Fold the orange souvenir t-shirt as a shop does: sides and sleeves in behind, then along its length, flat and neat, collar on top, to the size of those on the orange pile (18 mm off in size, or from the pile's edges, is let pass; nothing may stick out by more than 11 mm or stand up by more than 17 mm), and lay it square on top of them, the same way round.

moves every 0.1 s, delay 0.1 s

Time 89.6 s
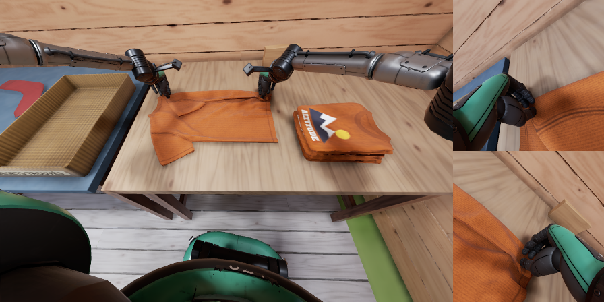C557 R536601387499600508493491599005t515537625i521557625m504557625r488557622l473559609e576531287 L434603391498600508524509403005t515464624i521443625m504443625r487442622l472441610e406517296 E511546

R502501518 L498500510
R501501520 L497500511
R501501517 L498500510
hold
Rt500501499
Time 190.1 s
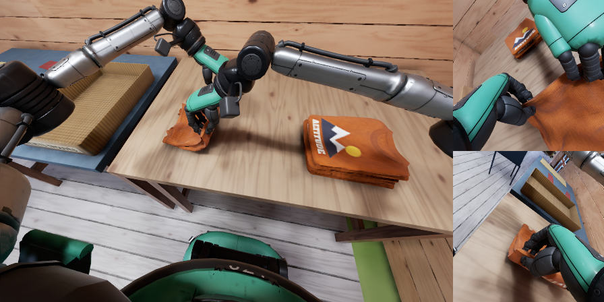C557 R485580318494600501403494525003t517540623i523558626m503557625r487553622l473554609e589540281 L494580354500600500403500526003t515461624i521443626m504443625r487449622l472448609e415540303 E511546

R504509499501500504500t502526488i497483493m501492497
R503508499501500505500t501519492i497487495m501494498
R503507499501500505500t500517494i497488496m501495498
R503505499501500505500t500512496i499491497m501496498r500501500l499502500
R504504499501500504500t499502499i500497498m500500499r500504500l499506500
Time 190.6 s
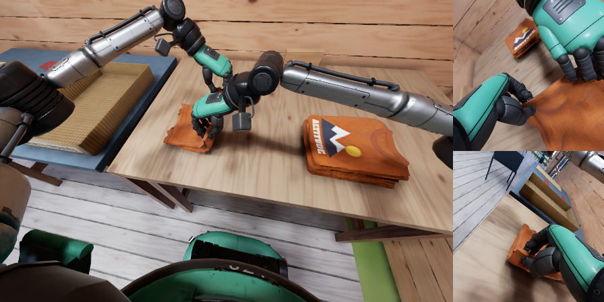C557 R487584318486599503404486525004t516539624i521559626m504558625r487554622l473554609e593545278 L494580354500600500403500526003t515461624i521443626m504443625r487449622l472448609e415540303 E511546

R504502499502500504500t499493501i500503500m500505500r501507499l498510500
R504501499502500505500t499495501i500501500m500502500l500507500
R504501499501501505500t499489501i500506500m500507500r500509500l501509500
R504500499501500506500t499495500i500502500m500502500r500504500l501503500
R505500499501500506500t500492500i500507500m500507500r500507500l501507500
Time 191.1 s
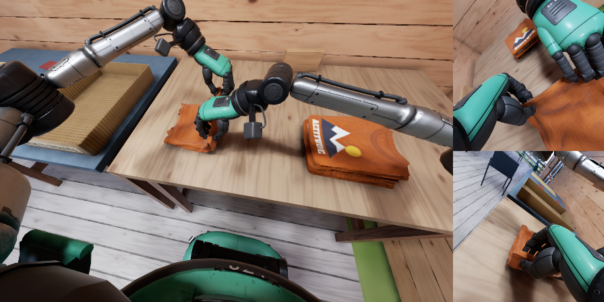C557 R488585318478597506406478525020t515529625i521563625m504564625r488564622l472566609e597549274 L494580354500600500403500526003t515461624i521443626m504443625r487449622l472448609e415540303 E511546

R506500499502500506500t500499500i500501500m500501500r500501500l500501500
R506500499502500506500t500495500i500506500m500506500r500507500l500507500
R507500499502500507500t500499500i500502500m500501500r500502500l500502500
R509501499502500508500t500493500i500507500m500507500r500507500l500507500
R510502499502500508500t500499500i500501500m500501500r500501500l500501500
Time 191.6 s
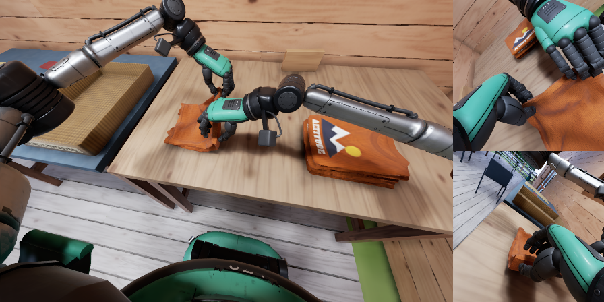C557 R491585318467594509409466524029t515525625i521569626m504569625r488570621l472572609e602553268 L494580354500600500403500526003t515461624i521443626m504443625r487449622l472448609e415540303 E511546

R511502499502500509500t500494500i500506500m500506500r500506500l500506500e513508484
R513502499502500509500t500499500i500501500m500501500r500501500l500501500
R515502499502500509500t500493500i500507500m500507500r500507500l500507500
R515502499502500508500t501490500i500510500m500510500r500510500l500509500
R510502500501500505500
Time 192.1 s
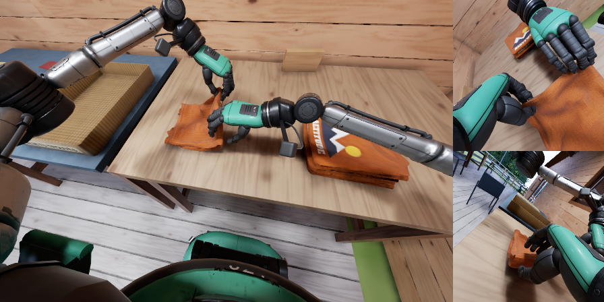C557 R497585318453588512415452522045t515517625i521577626m504578625r488578622l472580609e609558260 L494580354500600500403500526003t515461624i521443626m504443625r487449622l472448609e415540303 E511546

Rt500494500l500505500
R500500500l500502500
R499499500500500500500
hold
hold
hold
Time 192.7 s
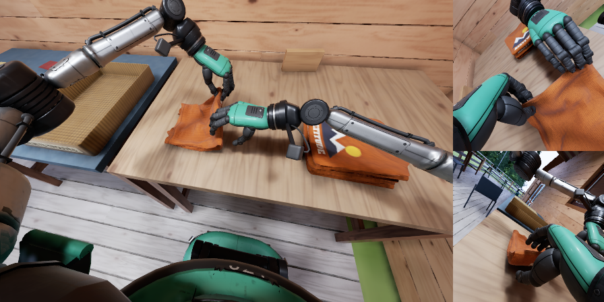C557 R498586318452587513416450522057t515511625i521583626m504583625r488583622l472585609e609559258 L494580354500600500403500526003t515461624i521443626m504443625r487449622l472448609e415540303 E511546

hold
R500500499
Rt500501500r500499500
R500501500502499500500i500499500m500499500
R498502501503497501500t500502500i500498500m500498500r500498500l500498500
R497504501505496501500t500505500
R496506501505495501500t500502500m500498500r500498500l500498500
R495507502506494501500t500505500i500497500r500498500l500498500
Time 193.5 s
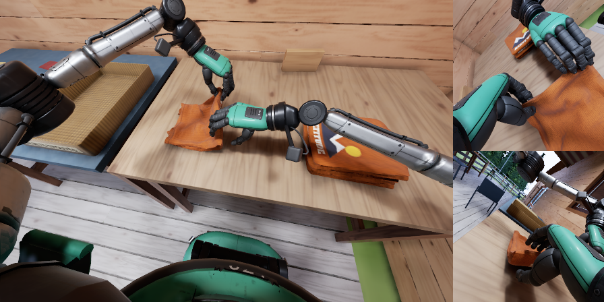C557 R497587318450585515416448515052t515514625i521581626m504581625r488581622l472583609e608562258 L494580354500600500403500526003t515461624i521443626m504443625r487449622l472448609e415540303 E511546

R495507502507494502500t501511498i500493499m500496499r500493500l500494500
R495507502508494502500t500501500i500499500m500499500r500497500l500497500
R495507501508493502500t500507499i500496500m500496500r500494500l500494500
R495506502507494501500t499496500i500501500m500498500r500501500l500501500
R496506501506494501500t500498500i500499500m500498500r499500500l501500500
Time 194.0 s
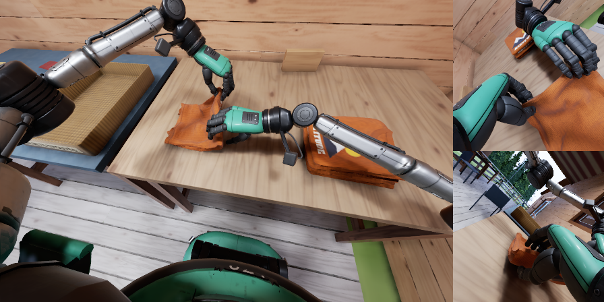C557 R494591319446582520417445499040t515521624i521576625m504577625r488575622l472577609e604568258 L494580354500600500403500526003t515461624i521443626m504443625r487449622l472448609e415540303 E511546

R496505501505496501500m500499500r500501500l500501500
R497504500504497501500
hold
R500500501501499500500
hold
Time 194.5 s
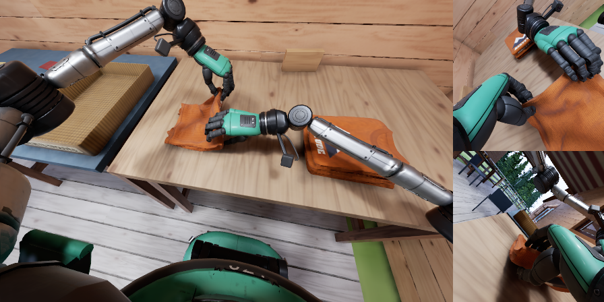C557 R493592320444580522417444492044t515518624i521577625m504576625r488576622l472578609e602570258 L494580354500600500403500526003t515461624i521443626m504443625r487449622l472448609e415540303 E511546

R500500500
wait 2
R499501500t500502500i500498500m500498500r500498500l500498500
R498502500t500504500m500499500r500495500l500496500
R498503501t501515498i500492499m500496499
R498503501t500503500i500496500m500496500
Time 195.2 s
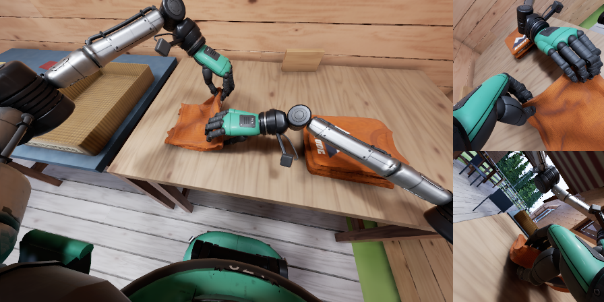C557 R493593320444580522417444492040t515520624i521575625m504575625r488573622l472576609e601571258 L494580354500600500403500526003t515461624i521443626m504443625r487449622l472448609e415540303 E511546

Rt500509498i500494499r500496500l500496500
Rt501515496i500491498m500494499r500495500l500494500
Rt501514496
Rt501516495i499491498m500494498r500496500l501496500
Rt500507499m500496500r500496500l501496500
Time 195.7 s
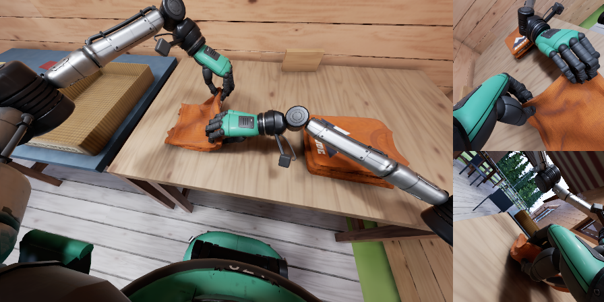C557 R492594320444580522417444492011t516539620i521563623m504567624r488567622l472569609e601571259 L494580354500600500403500526003t515461624i521443626m504443625r487449622l472448609e415540303 E511546

Rt501509498i500493499m500495500
Rt501507498i500494499r500497500l500497500
Rt502512495i500490498m500494499r500496500l500496500
Rt501510496i500491498r500496500l500496500
Rt502516493i499488496m500494498
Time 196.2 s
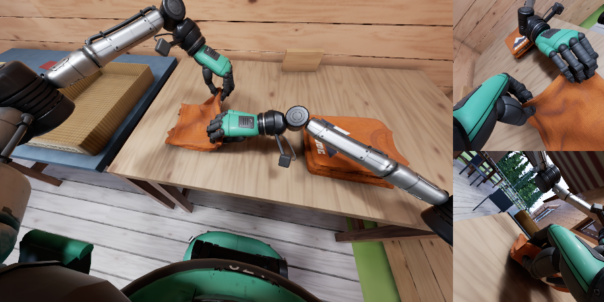C557 R492594320444580522417444492004t516542621i521561624m504561624r488561622l473563609e601571259 L494580354500600500403500526003t515461624i521443626m504443625r487449622l472448609e415540303 E511546

Ri499488496r500497500l500497500
Rt502519491i499486495m500494498
Rt502520491r500498500l500498500
Ri500485495m501493498r500498500
Ri500484495r500498500l500498500
Rt502520490
Rt502521490i499483494m500492497r500498500l500498500
hold
Rt502522489m500492497r500498499
Ri499483493r500498499l500499500
Rm501492497
hold
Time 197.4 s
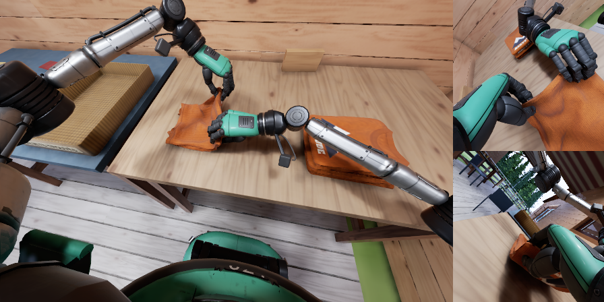C557 R492594320444580522417444492003t517542621i521560625m504559625r487556622l472557609e601571259 L494580354500600500403500526003t515461624i521443626m504443625r487449622l472448609e415540303 E511546

Rt502523489
R498499499499501499500i499482493
R497498499498502497500
R496496500497502496500m500491497r500498500l500499500e502487509
R496496500497502495500 L500499500
R495495499497503494500 L500498500500500501500
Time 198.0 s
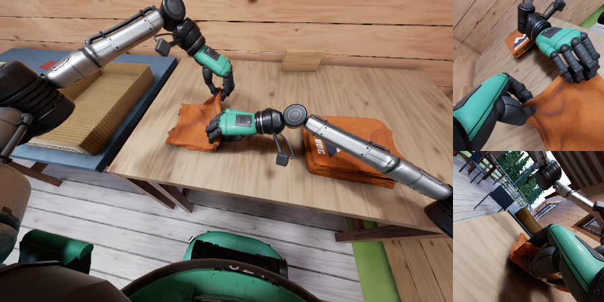C557 R491593320448583520415448496003t517542622i522560625m504559625r487555622l472556609e601567262 L494580354500600500403500526003t515461624i521443626m504443625r487449622l472448609e415540303 E511546

R494494498496503493500t502524488
R493492499496503493500 L500497499
R493492499496503493500 L500497499500500501500
R494491500495504492500 L500496499
R495489500495505491500 L501496500501500501500
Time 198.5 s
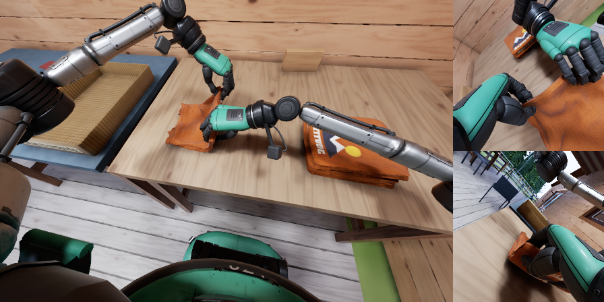C557 R489590320460590517409459504003t517542622i522560625m504559625r487555622l472556609e600559268 L494579354498600500403498526003t515461624i521443626m504443625r487449622l472448609e416539303 E511546

R494487500495505490500i498482493 L501495500
R494486499495505490500 L501494499500500501500
R494485499494505490500 L501493499500500501500
R495484499493506490500m500491496r500498500l500499500e488474515 L501493499
R495483500493506489500i498482493 L501492500501500501500
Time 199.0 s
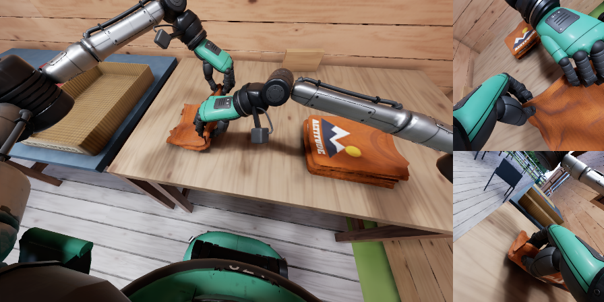C557 R486583319477597510404476516003t517542622i522560625m504559625r487555622l472556609e595548276 L494576354497600501403497526003t515461624i521443626m504443625r487449622l472448609e416538303 E511546

R496481500494506489500 L501491499
R496481499494505489500t502525488 L501490499500500501500
R497480500494504489500 L501488499
R498478500496502491500 L500484500499499498500
R500475500498501493500i498481493m501491496 L500480500499499496500t504470485
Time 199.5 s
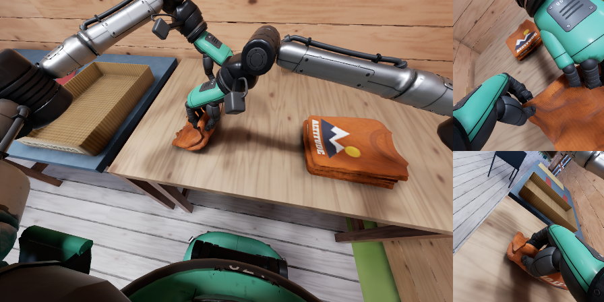C557 R485574319496600501403496525003t517541622i522560625m503559625r487554622l472555609e588536282 L495571354497600501403497526003t515461624i521443626m504443625r487449622l472448609e417536304 E511546

R501471500499500495500 L499474500499499495500
R501469499498499495500 L500470499499500495500
R502469499498499495500t502526487r500498499l500499500 L500467500499499495500
R502469500499499494500m501491496e491477503 L501467499498499495500e501489501
R502470500499500494500e491477502 L501468499498499495500e501488501
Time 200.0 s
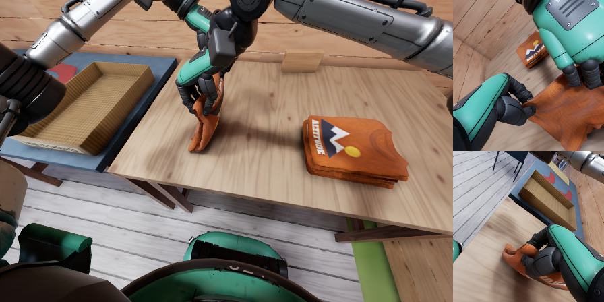C557 R487560319505600499403505524003t517541622i521560626m504558625r487553622l472554609e583527284 L495556354505600499403505524003t515461624i521443626m504443625r487449622l472448609e417533304 E511546

R503471499499500495500e490479502 L501470499499500495500
R503473498499499496500 L502472500499500495500
R505476499499499496500i499481492 L502475499499500495500
R505477499499500496500 L504477499499499496500
R506478499499500496500 L505479499499499496500
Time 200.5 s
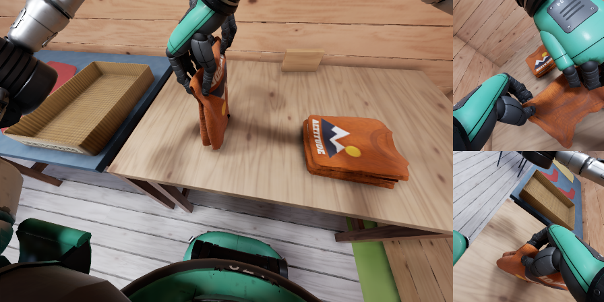C557 R489546319513599497404513523003t517541623i520559626m504558625r487553622l472554609e580518284 L496543353514599497404514523003t515461623i521443626m504443625r487449622l472448609e418529304 E511546

R507480498499499496500 L506480498
R508481498499499496500 L506481498499500497500
R508483498499500497500 L507483498499500497500
R507484498499500497500 L507484498500499496500
R507486498499500497500 L507486498500499497500
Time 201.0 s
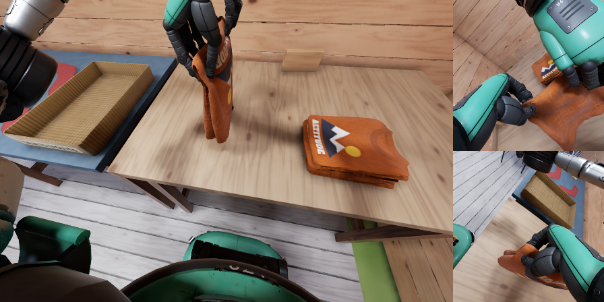C557 R493537318519598495404519523003t517541623i520559626m504558625r487553622l472554609e578513283 L500534353519598496405520522003t515461623i521443626m504443625r487449622l472448609e421526305 E511546

R506486497500499497500 L507487498500500497500
R507488498500500498500e501491497 L506489498499500498500
R507489499500500498500e499491498 L505489498499500498500
R506491499499500498500e499492498 L505490498
R504493498 L504493499500500498500
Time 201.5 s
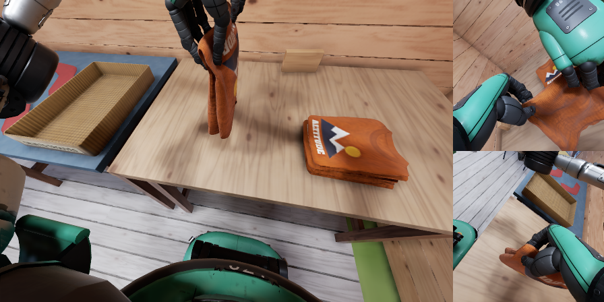C557 R496532317522597495405523522003t517541623i520559626m504558625r487553622l472554609e578510282 L503528352522597495405523522003t515461623i521443626m504443625r487449622l472448609e423525306 E511546

R502496499 L502495499
R501498500500500499500
hold
L500500500
hold
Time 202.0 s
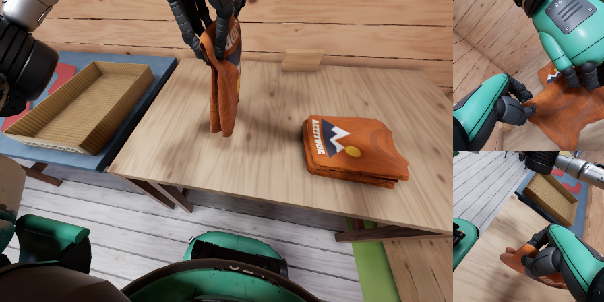C557 R497531317524597495405524522003t517541623i520559626m504558625r487553622l472554609e578509282 L504527352524597495406524522003t515461623i521443626m504443625r487449622l472448609e423524306 E511546

hold
hold
hold
hold
hold
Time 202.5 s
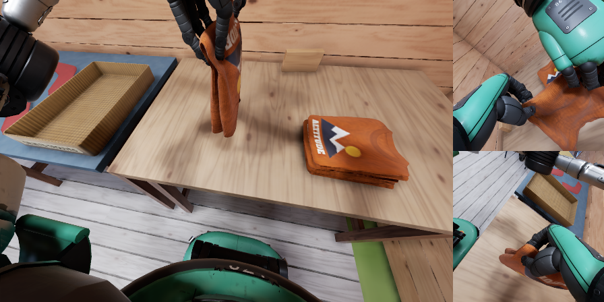C557 R497531317524597495405524522003t516541623i520559626m504558625r487553622l472554609e578509282 L504527352524597495405524522003t515461623i521443626m504443625r487449622l472448609e423524306 E511546

hold
hold
hold
hold
hold
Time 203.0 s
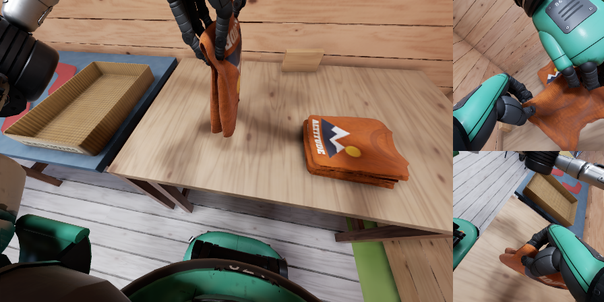C557 R497531317524597495405524522003t516541623i520559626m504558625r487553622l472554609e578509282 L504527352524597495405524522003t515461623i521443626m504443625r487449622l472448609e423524306 E511546

hold
hold
hold
hold
hold
hold
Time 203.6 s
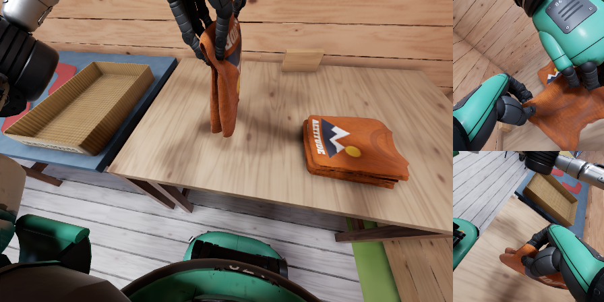C557 R497531317524597495405524522003t516541623i520559626m504558625r487553622l472554609e578509282 L504527352524597495405524522003t515461623i521443626m504443625r487449622l472448609e423524306 E511546

hold
B500499499
B501491493
B503477481
B505461468
B507448458
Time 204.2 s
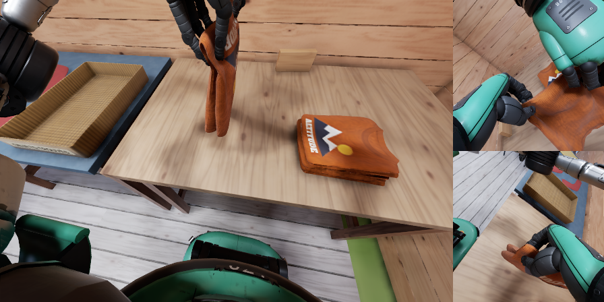C557 R497531317525597495406525521003t516541623i520559626m504558625r487553622l472554609e580509282 L504527352525597495406525522003t515461623i521443626m504443625r487449622l472448609e425524306 E511546

Li499520492 B507442453
B507442453
B506450459
Lm500510496l500501500 B505463470
Lt503469485r500501500 B502480483
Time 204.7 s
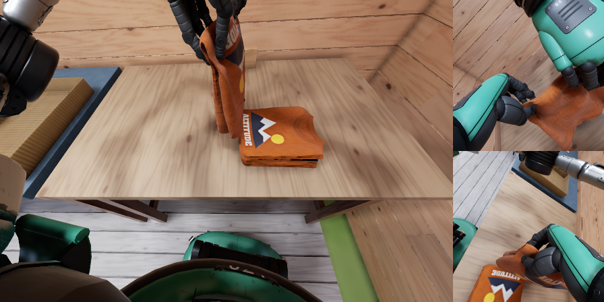C557 R497531317523597495405524522003t516541623i520559626m504558625r487553622l472554609e576509282 L504527352523597495405524522002t516461624i527445626m504443625r487449622l472448609e421524306 E511546

Li493517492
Lr500502499
Li494519492m501510495
hold
hold
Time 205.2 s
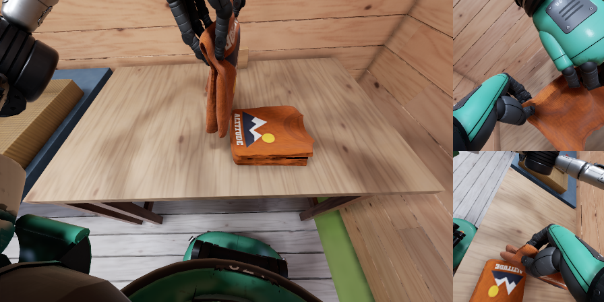C557 R497531317524597495405525521003t516541623i520559626m504558625r487553622l472554609e579509282 L504527352524597495406525522002t513460623i516442626m503444625r487450621l472449609e424524306 E511546

hold
Li504521491
hold
L499499500
hold
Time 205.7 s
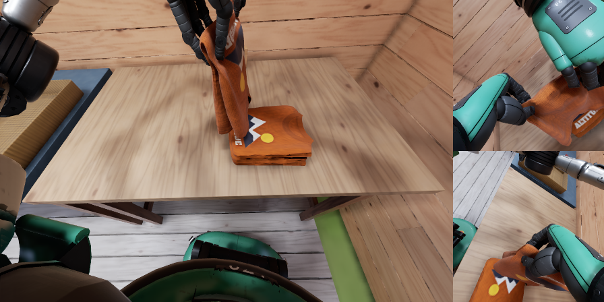C557 R497531317524597495405524522003t516541623i520559626m504558625r487553622l472554609e578509282 L504527352524597495406524522002t513460623i516443626m503444625r487450621l472449609e423524306 E511546

hold
L500500499
hold
hold
hold
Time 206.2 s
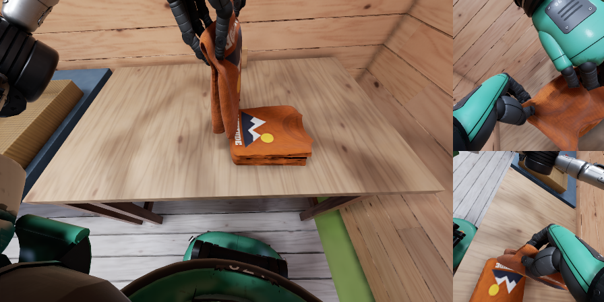C557 R497531317524597495405524522003t516541623i520559626m504558625r487553622l472554609e578509282 L504527352524597495406524522002t513460623i516443626m503444625r487450621l472449609e423524306 E511546

hold
hold
hold
hold
hold
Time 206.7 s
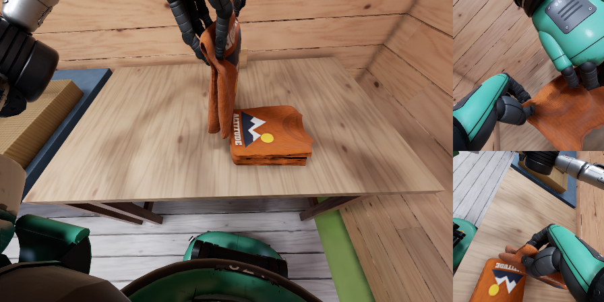C557 R497531317524597495405524522003t516541623i520559626m504558625r487553622l472554609e578509282 L504527352524597495406524522002t513460623i516443626m503444625r487450621l472449609e423525306 E511546

hold
hold
hold
hold
hold
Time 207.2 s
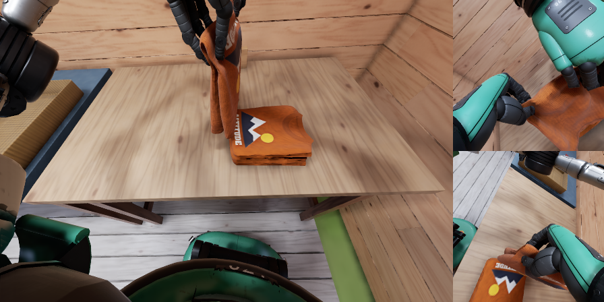C557 R497531317524597495405524522003t516541623i520559626m504558625r487553622l472554609e578509282 L504527352524597495406524522002t513460623i516443626m503444625r487450621l472449609e423524306 E511546

hold
hold
hold
hold
hold
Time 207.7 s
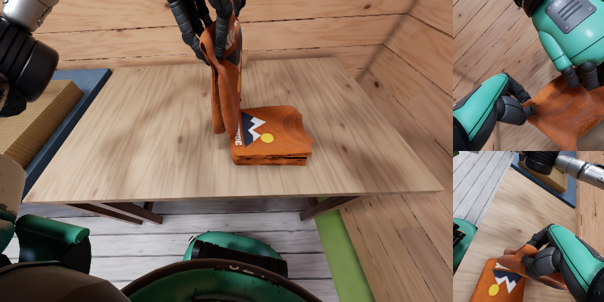C557 R497531317524597495405524522003t516541623i520559626m504558625r487553622l472554609e578509282 L504527352524597495406524522002t513460623i516443626m503444625r487450621l472449609e423524306 E511546

hold
hold
hold
hold
hold
